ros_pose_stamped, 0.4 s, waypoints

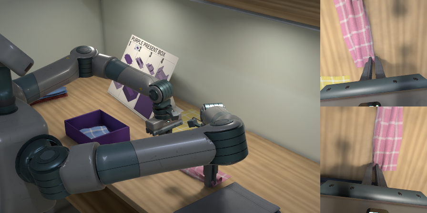R 622 -215 815, 4 9 -100, 100 0 4, 10. L 612 -3 814, 3 -8 -100, -100 0 -3, 11. Base. Camera -381 -1306 1754, 54 73 -41, 79 -61 -3
right_pose: {position: {x: 0.6222, y: -0.2155, z: 0.8145}, orientation: {x: -0.707, y: -0.705, z: -0.045, w: 0.018}}
right_gripper: {position: 0.0102}
left_pose: {position: {x: 0.6119, y: -0.0028, z: 0.8144}, orientation: {x: 0.707, y: -0.706, z: 0.041, w: 0.017}}
left_gripper: {position: 0.0106}
base: {forward: 0.0000, left: 0.0000, turn_left: 0.000}

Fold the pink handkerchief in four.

right_pose: {position: {x: 0.6220, y: -0.2158, z: 0.8134}, orientation: {x: -0.707, y: -0.705, z: -0.045, w: 0.015}}
right_gripper: {position: 0.0062}
left_pose: {position: {x: 0.6122, y: -0.0027, z: 0.8135}, orientation: {x: 0.707, y: -0.706, z: 0.042, w: 0.017}}
left_gripper: {position: 0.0047}
base: {forward: 0.0000, left: 0.0001, turn_left: 0.000}
